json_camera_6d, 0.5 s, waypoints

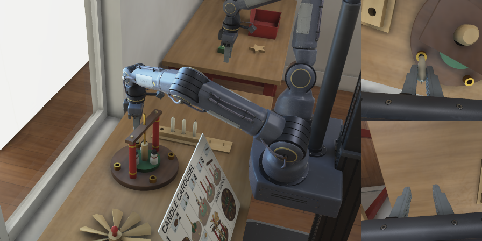R 194 -262 1892, -5 82 57, -29 53 -79, 36. L -163 24 1699, -3 82 57, -3 57 -82, 13. Base. Camera 1873, 4 -82 -57
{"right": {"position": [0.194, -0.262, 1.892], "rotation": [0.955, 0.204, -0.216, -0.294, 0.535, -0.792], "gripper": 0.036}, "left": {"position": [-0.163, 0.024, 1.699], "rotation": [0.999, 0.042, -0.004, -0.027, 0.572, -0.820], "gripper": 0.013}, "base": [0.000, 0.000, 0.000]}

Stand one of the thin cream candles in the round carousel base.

{"right": {"position": [0.194, -0.262, 1.892], "rotation": [0.954, 0.204, -0.218, -0.295, 0.535, -0.792], "gripper": 0.036}, "left": {"position": [-0.163, 0.027, 1.702], "rotation": [0.999, 0.043, -0.002, -0.026, 0.572, -0.820], "gripper": 0.009}, "base": [0.000, 0.000, 0.000]}
